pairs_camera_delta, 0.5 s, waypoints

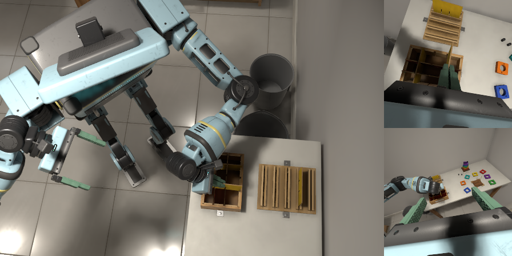R -255 94 1086, 85 39 36, -25 90 -36, 110. L 96 185 1412, 62 35 70, -11 93 -36, 2. Base. Camera 1533, -5 -37 -93

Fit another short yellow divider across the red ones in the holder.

R: position x=+0 y=+0 z=+0 | L: position x=+2 y=+8 z=+24 rotation rx=-0.1 ry=+0.4 rz=-1.0 grip=-2 | base forward=+0 left=+0 turn_left=+0.0
